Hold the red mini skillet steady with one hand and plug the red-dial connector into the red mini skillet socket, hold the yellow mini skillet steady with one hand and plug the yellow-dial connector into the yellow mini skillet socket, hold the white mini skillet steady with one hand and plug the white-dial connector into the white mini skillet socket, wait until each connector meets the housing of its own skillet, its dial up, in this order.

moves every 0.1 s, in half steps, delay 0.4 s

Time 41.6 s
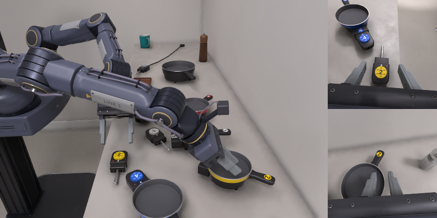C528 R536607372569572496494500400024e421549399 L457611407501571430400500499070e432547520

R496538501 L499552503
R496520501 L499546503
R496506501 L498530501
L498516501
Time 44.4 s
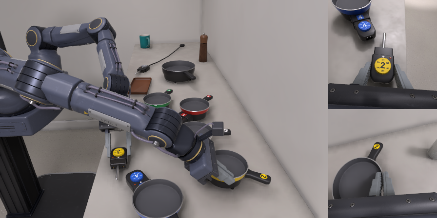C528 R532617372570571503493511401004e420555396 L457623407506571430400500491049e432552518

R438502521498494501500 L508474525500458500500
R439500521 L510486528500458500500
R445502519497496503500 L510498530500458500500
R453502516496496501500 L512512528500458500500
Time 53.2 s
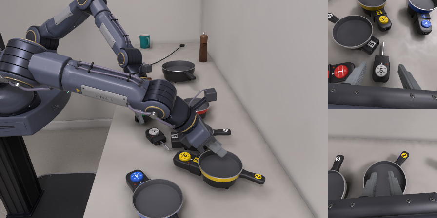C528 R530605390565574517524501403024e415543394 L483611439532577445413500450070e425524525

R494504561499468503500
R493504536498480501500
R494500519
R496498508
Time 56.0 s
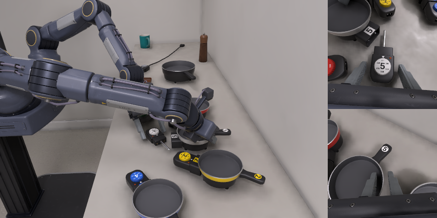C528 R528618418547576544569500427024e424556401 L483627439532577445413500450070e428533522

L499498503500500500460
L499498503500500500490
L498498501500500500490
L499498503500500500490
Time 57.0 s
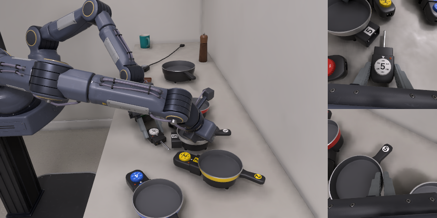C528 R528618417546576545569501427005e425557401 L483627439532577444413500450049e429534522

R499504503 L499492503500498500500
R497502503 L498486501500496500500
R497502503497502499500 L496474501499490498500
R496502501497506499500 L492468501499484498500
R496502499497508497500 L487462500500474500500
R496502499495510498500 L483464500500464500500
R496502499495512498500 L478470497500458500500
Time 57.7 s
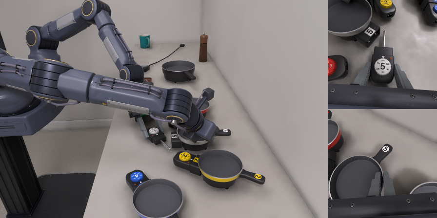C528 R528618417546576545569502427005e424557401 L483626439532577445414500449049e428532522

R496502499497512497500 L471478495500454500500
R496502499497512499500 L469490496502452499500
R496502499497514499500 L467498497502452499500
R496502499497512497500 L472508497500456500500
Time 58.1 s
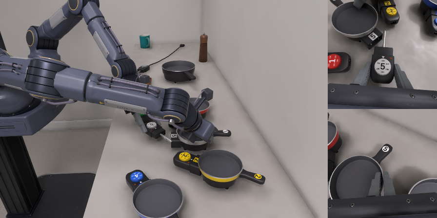C528 R527618417548576543565502424005e423554399 L481619438542577451424500435049e417523512

R496502501497510497500 L476516498499460498500
R499502503497508497500e494496494 L482524498499464498500
R499502503497506499500 L487524498499472498500
R501502502497504499500 L492520501500480500500
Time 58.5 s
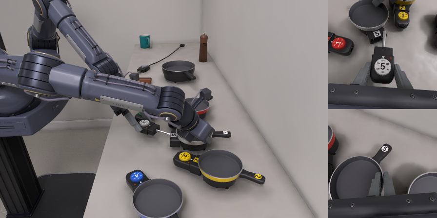C528 R526617416551577539559502419005e421551398 L475617437555577468450500413049e394520490

L496514501500488500500
L499506503500494500500
hold
hold
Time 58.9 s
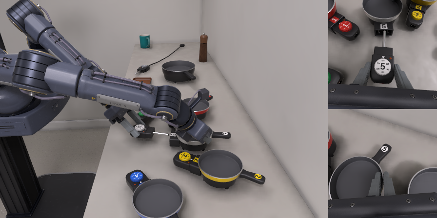C528 R526617416553577536555502416005e419550396 L472621436562577483474500403049e380530478

R501504504 L494498496500496500500
R501506504 L492500490500494500500
R501508504 L500502487500494500500
L509504490500496500500
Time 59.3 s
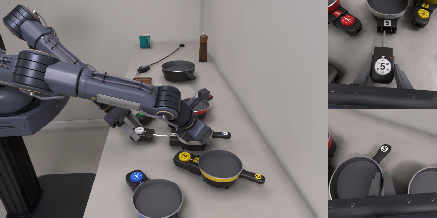C528 R526617416553577536554502416005e419550396 L471623436563577487480500402049e378534476

R501508504495502498500 L521502495
L527500497
R499510504 L527498497
R499514504 L527498497
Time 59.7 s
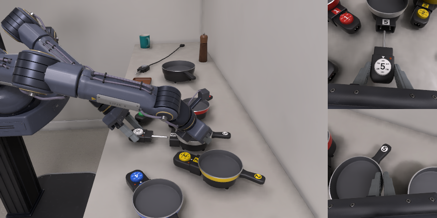C528 R526618415553576536554502416005e420550396 L471624434563577489483500401049e377536474

R499518504 L528498497
R499522504 L529498498
R499524504 L527498497
R496526506 L526498495
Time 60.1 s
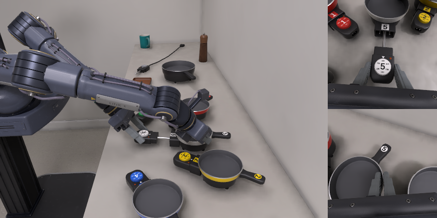C528 R526618415554576536554502416006e419550396 L476624433563577490484500401049e381539475

R491528505 L525498493
R487530506 L525496492499500498500
R486530507 L525496492
R484532508 L528496490
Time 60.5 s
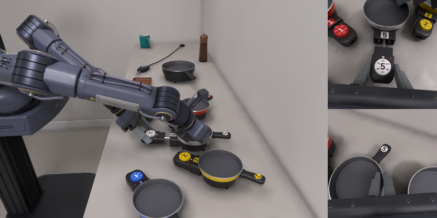C528 R526618415554576536554501416006e419550396 L482624432563577490484500401049e387542476

L537496490
L542494488
R477532514 L547494488
L549494489
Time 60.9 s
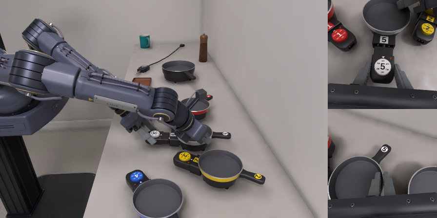C528 R526618415557575535553500415006e418550395 L485624431563577491485501401049e390545476

L547494488
R471532521 L538494489
L526494491
hold
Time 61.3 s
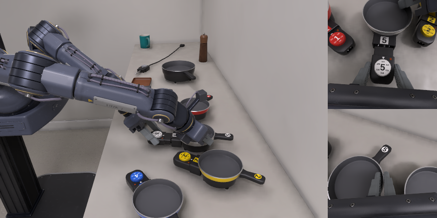C528 R527618414559574534552498414006e418550395 L488624431561579492485501401049e394547478

hold
R479530518 L506494498499500496500
R487526517 L499496503500500500514
L497498503500500500509
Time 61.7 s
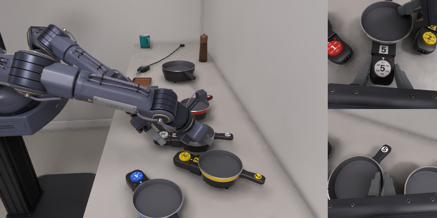C528 R527617414559573534552498414006e418549394 L493624430561579491484501401049e398551480

hold
R488524515
L497498503
L487498505499500498500
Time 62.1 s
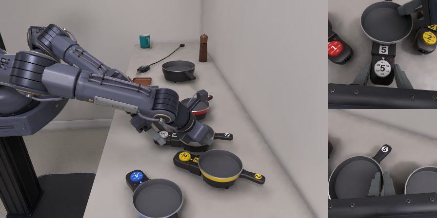C528 R527618414557575535552500415006e418550395 L493624430560579491484501401049e398550480

L473498507497502497500
L457498511497502497500
L447498512499504496500
L453498510499504496500
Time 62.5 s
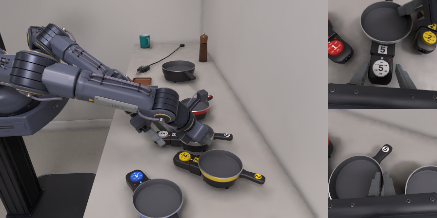C528 R526618414556575535552500415006e418550395 L492624430561579491484501401058e398550480

L463498510
R493524515 L481498507
hold
hold
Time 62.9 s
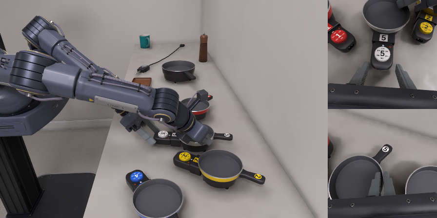C528 R526618414556575535552500415006e419550395 L483624432563577488481500402058e390543477

L499500503500500500476
hold
hold
hold
hold
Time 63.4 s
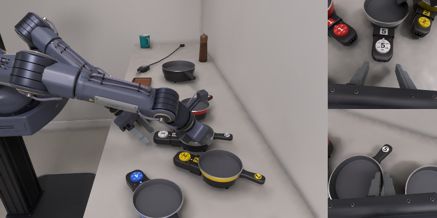C528 R526618414556575535552500415006e419550395 L480624433563577488481500402058e385540476

hold
L501498502
R491526516 L504498501
R491528516 L508498499
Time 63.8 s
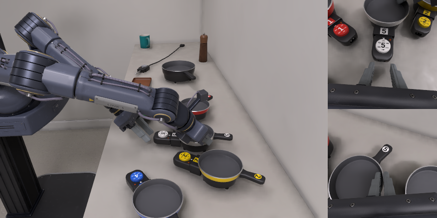C528 R526618414556575535552500415006e419550395 L480624433563577488481500402034e385540476

R488530515 L510498499
R486530515 L514498497
R482532517 L516500497
R481532517 L523498492
R477532519 L526498491
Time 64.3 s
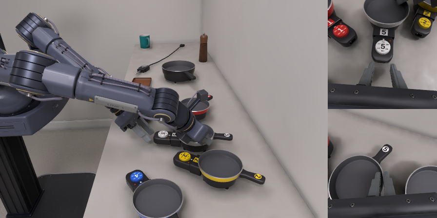C528 R526618414556575535552500415006e419550395 L481624433563577488481500402034e386540476

L528498488
R476532521
hold
hold
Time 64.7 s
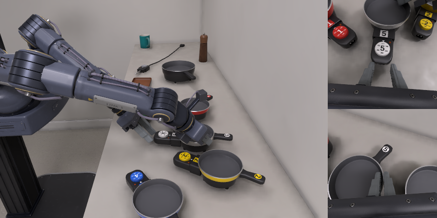C528 R526618414557575534552499414006e418549395 L482624432562578489482501402035e388542477

R486514513499496504500 L507496496497504497500
R494498506500498500518 L489496504499502498500
R496494506 L486500507500502500500
R497494503497500499500
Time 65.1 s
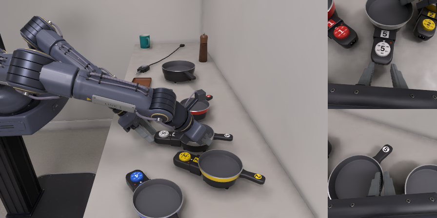C528 R526617414559574533551498414006e418549394 L483624433561579492484502401036e389543477

hold
L498498501
hold
L497498503
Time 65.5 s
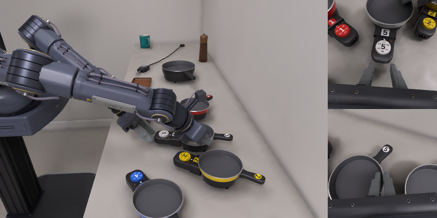C528 R526617414558574534551499414006e417548394 L481625433561579492485502401034e387542476

R497492503 L497490503
R497484503 L497482503
R493470504 L496468508
R487458505 L494452515
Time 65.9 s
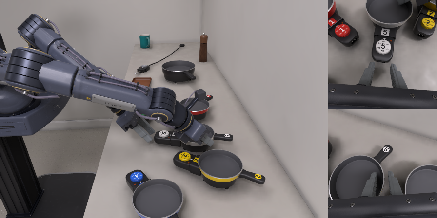C528 R526617414559574533551498414024e417548394 L481624433561579492484502401034e387541476

R477446508 L489436525
R466440512500500500511 L485428535500500500509
R455436516 L481420543
R447436518500500500523 L481418549500500500518
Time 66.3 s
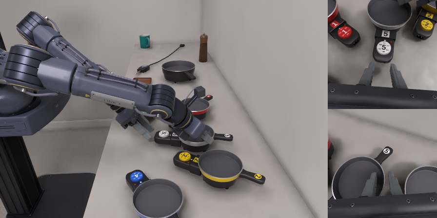C528 R525614414559574533551498414024e416545394 L481621434561579492484502401034e386538477

R450442519 L481424544
R457450517500500500540 L486436539500498500518
R469464513500500500532 L491456529
R479476507 L492470520
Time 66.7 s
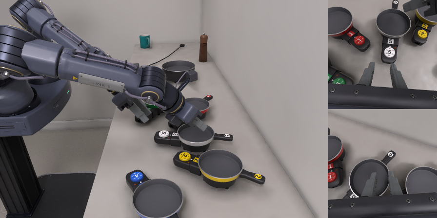C528 R519602416559574532551497414024e410534393 L478606440561579491484502401038e382524481

R489490504 L495486510
R495496504 L498494505
hold
hold
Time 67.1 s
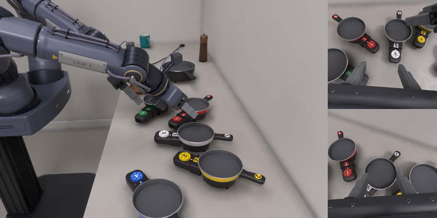C528 R510592419559574532550497414067e402523392 L476593448561578491484501401070e378513488

hold
hold
hold
hold
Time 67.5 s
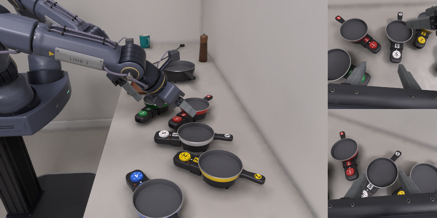C528 R509591420559574532550498414070e401521392 L475591449561579492485502401070e377511489

hold
hold
hold
hold
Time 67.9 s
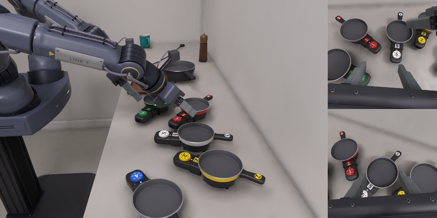C528 R509591420559574532550498414070e401521392 L475591449561579492485502401070e377511488

hold
hold
hold
hold
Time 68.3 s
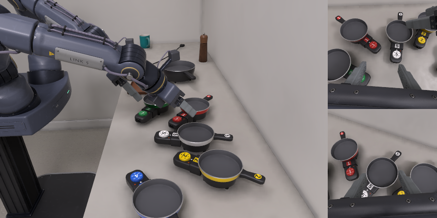C528 R509591420559574532550498414070e401522392 L475591449561579492485502401070e377511488

hold
hold
hold
hold
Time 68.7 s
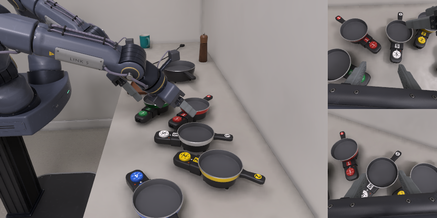C528 R509591420559574532550498414070e401522392 L475591449561579492485502401070e377511488

done
